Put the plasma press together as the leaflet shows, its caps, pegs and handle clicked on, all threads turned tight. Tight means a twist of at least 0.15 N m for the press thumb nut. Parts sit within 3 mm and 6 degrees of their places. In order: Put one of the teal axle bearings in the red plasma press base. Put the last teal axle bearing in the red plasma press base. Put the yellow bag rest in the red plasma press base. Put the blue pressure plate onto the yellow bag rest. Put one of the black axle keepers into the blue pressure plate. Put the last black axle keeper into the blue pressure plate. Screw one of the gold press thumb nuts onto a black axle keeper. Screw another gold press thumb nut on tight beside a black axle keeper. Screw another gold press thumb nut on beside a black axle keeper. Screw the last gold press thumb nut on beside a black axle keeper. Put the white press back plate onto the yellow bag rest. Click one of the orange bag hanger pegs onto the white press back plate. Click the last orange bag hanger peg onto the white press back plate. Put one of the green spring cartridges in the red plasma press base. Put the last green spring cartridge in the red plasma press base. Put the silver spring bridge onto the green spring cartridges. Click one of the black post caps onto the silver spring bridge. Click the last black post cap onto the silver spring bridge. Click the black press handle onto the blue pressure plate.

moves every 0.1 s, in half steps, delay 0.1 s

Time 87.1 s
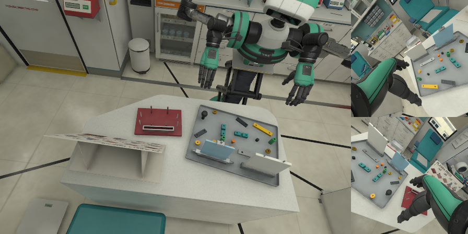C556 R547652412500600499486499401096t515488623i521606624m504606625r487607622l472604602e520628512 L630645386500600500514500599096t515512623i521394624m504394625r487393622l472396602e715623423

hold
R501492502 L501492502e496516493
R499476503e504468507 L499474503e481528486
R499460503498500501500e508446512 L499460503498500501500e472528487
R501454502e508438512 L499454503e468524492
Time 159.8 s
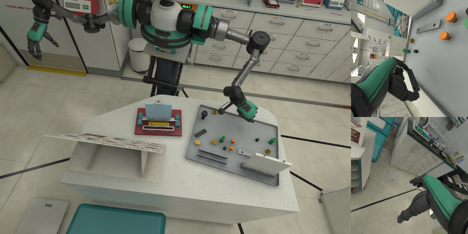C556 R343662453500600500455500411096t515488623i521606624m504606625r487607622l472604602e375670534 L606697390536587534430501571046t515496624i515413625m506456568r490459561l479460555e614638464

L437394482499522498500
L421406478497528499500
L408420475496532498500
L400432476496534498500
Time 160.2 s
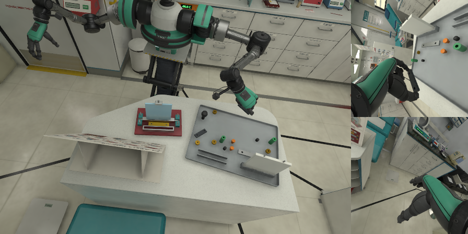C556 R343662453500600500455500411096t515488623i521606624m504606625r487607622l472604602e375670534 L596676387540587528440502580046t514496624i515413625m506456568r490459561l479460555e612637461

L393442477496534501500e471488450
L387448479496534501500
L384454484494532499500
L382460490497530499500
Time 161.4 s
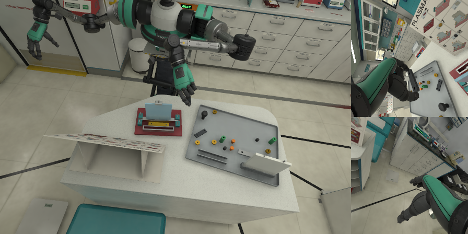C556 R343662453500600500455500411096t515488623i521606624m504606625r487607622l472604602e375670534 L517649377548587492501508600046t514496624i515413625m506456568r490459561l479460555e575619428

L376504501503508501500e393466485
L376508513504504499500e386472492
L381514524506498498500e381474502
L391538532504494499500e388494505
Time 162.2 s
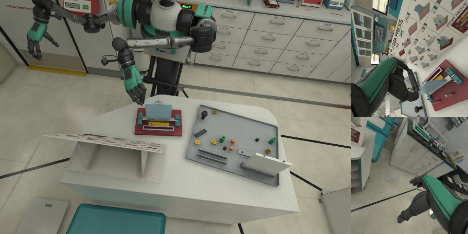C556 R343663453500600500455500411096t515488623i521606624m504606625r487607622l472604602e375670534 L470660383550587498502501600047t514496624i515413625m506456568r490459561l479460555e529614425

L482618509e473554496
L492606506e482554495
L497590502e486544497
L498566501
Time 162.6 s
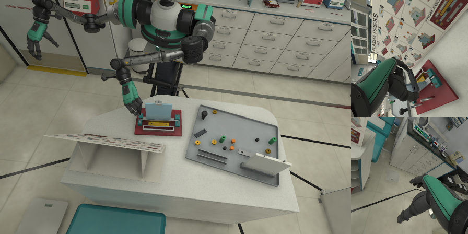C556 R343662453500600500455500411096t515488623i521606624m504606625r487607622l472604602e375670534 L464688386550587500500500600046t514496624i515413625m506456568r490459561l479460555e522626424

L500538500
L501518502
hold
hold
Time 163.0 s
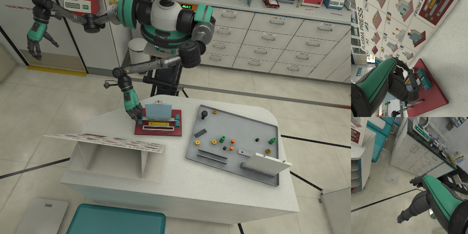C556 R343662453500600500455500411096t515488623i521606624m504606625r487607622l472604602e375670534 L463699386550587500500500600046t514496624i515413625m506456568r490459561l479460555e521631424

hold
L499500498
L498502497
L499504498
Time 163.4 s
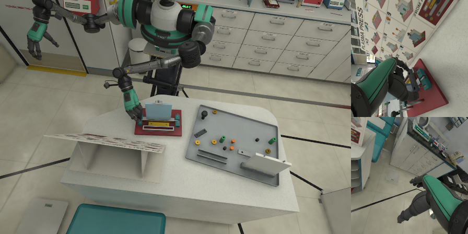C556 R343662453500600500455500411096t515488623i521606624m504606625r487607622l472604602e375670534 L463699386549587500500500600046t514496624i515413625m506456568r490459561l479460555e521632424

L501506497
L501506497
L500506500
L499508503
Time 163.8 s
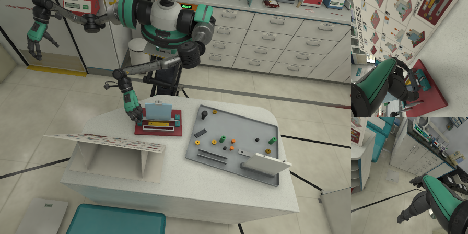C556 R343662453500600500455500411096t515488623i521606624m504606625r487607622l472604602e375670534 L463700385549587500500500600046t514496624i515413625m506456568r490459561l479460555e521632424

L501508502
L500508500
L500506500
hold
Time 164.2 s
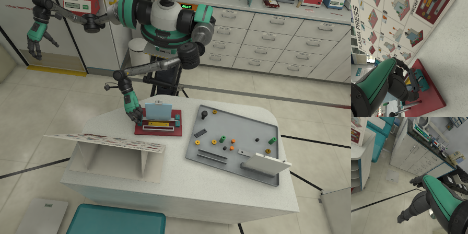C556 R343662453500600500455500411096t515488623i521606624m504606625r487607622l472604602e375670534 L463702386550587500500500600046t514496624i515413625m506456568r490459561l479460555e520633424

hold
hold
L500506500
L500514500
L500518500
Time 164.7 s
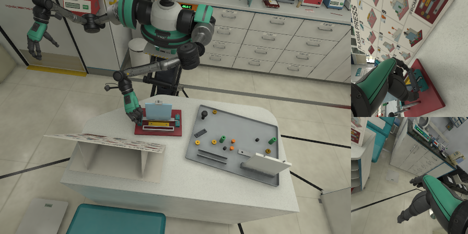C556 R343662453500600500455500411096t515488623i521606624m504606625r487607622l472604602e375670534 L463703386550587500500500600046t514496624i515413625m506456568r490459561l479460555e520634424

L499518498
L500514500
L500508500
L500504500
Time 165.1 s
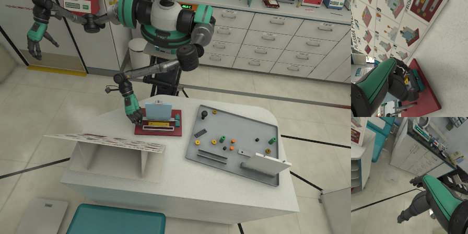C556 R343662453500600500455500411096t515488623i521606624m504606625r487607622l472604602e375670534 L463707385550587500500500600046t514496624i515413625m506456568r490459561l479460555e519636424

hold
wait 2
L500498500t500497500i500502500
L500496500t500501500i501500500
Li500499500
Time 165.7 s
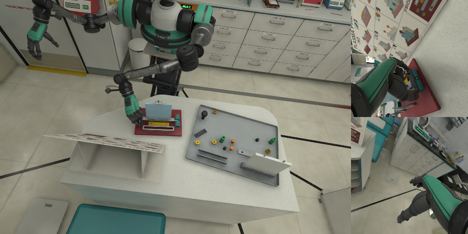C556 R343662453500600500455500411096t515488623i521606624m504606625r487607622l472604602e375670534 L463707385550587500500500600047t514497624i515413625m506456568r490459561l479460555e519637424

L500496500t500502500i500498500
L501486502t500502500i500498500
L501472502t500501500i500498500m500500501r500500501l500500501
L502452499t501505500i500494500m500500503r500500502l500501502e506470498
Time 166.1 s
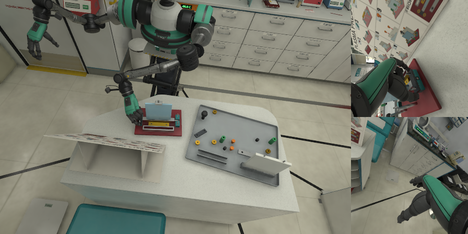C556 R343662453500600500455500411096t515488623i521606624m504606625r487607622l472604602e375670534 L463706385549587500500500600050t514499624i515411625m506456568r490459561l479460555e520636424

L502432499t501503500m500500504r500501503l500501503e507456500
L505408497500502500500m500500504r500500502
L510390493m500500503r500500502l500500502
L516386487501504502500r500500502
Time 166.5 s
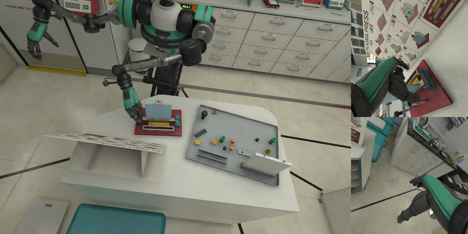C556 R343662453500600500455500411096t515488623i521606624m504606625r487607622l472604602e375670534 L463694385549587499501501600056t515502624i515406625m506456572r490460564l478460558e522627424

L523386477501508504500
L538396463503514508500e559448499
L554412447502518511500e581456499
L573438437503524515500l501501501e606476497
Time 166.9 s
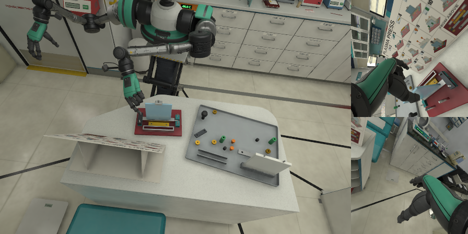C556 R343663453500600500455500411096t515488623i521606624m504606625r487607622l472604602e375670534 L467669381547588497506500600056t515502624i515405625m506456574r490460566l478460559e532616423

L589464431503532519500
L602482437504538521500
L613492449507540522500
L619496466509542525500e649538540
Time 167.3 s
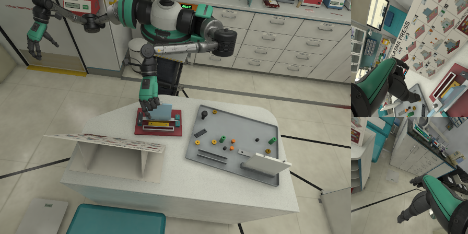C556 R343663453500600500455500411096t515488623i521606624m504606625r487607622l472604602e375670534 L487658365532594490530500595056t515502624i515405625m506456574r490460566l479461560e559615424

L622500481513542527500e636538553
L621512491516540528500
L621524498519536526500
L620536507521532524500
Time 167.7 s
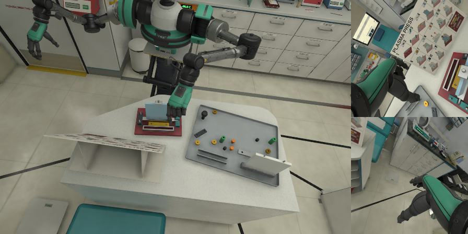C556 R343662453500600500455500411096t515488623i521606624m504606625r487607622l472604602e375670534 L512658360511599491558501581056t515502624i515405625m506456574r490460566l479461560e589624434

L614540515524530525500
L600552527523528521500
L584564533520526516500
L562586528517520511500
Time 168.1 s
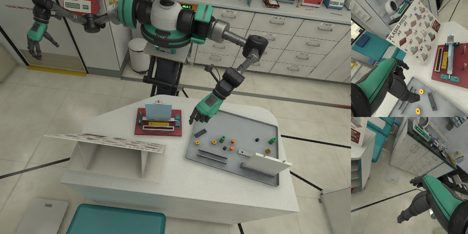C556 R343662453500600500455500411096t515488623i521606624m504606625r487607622l472604602e375670534 L536667364494600506575501566056t515502624i515405625m506456574r490460566l479461560e602632446

L542606523512514507500
L523616513508508504500
L513614508504504502500e499520498
L505600504503502501500e494514492
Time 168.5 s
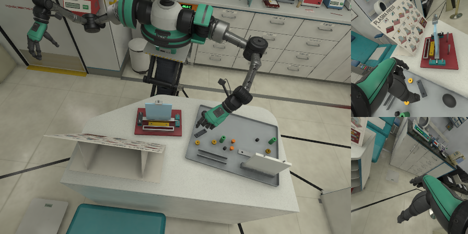C556 R343662453500600500455500411096t515488623i521606624m504606625r487607622l472604602e375670534 L547689370489598516582500557056t515502624i515405625m506456574r490460566l479461560e606638450

L502580503
L501556502500500500500
L500534500
L500516500
